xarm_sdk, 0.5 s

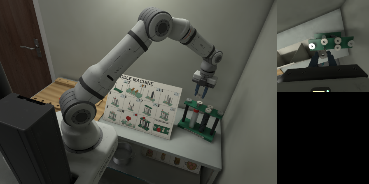R 509 -434 257, 0 1 -100, -25 -97 -1, 29. Base. Camera -367 -355 814, 78 24 -57, 33 -94 6
arm.set_servo_cartesian([508.8, -433.8, 256.6, -179.6, -0.1, -14.3])
arm.set_gripper_position(223)
base.move(0.0, 0.0, 0.0)

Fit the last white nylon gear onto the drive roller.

arm.set_servo_cartesian([510.5, -439.3, 228.1, -179.9, -0.3, -14.3])
arm.set_gripper_position(0)
